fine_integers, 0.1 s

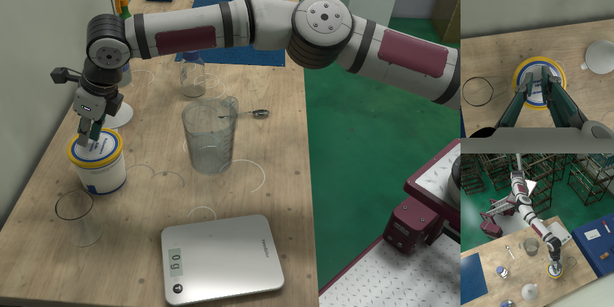R 761 -609 1042, 25 -31 -92, -79 -61 -1, 15. Camera 949 74 1631, -46 -54 -71, -76 64 0
76096,-60869,104240,26201,-12921,5485,1545

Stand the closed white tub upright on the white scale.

75604,-60224,104440,26210,-12923,5473,5535
